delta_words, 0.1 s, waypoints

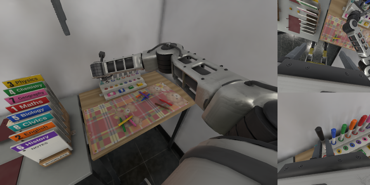R -212 321 565, -21 54 81, 96 -3 26, 13. L -220 40 241, 0 100 0, 81 0 58, 110. Base. Head -36 40. Camera 460, 0 64 77, 100 0 0

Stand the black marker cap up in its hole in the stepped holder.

R left 2 down 6 away 15 tipaway 2 tipleft 2 close 2 L down 1 B499500500 E500499
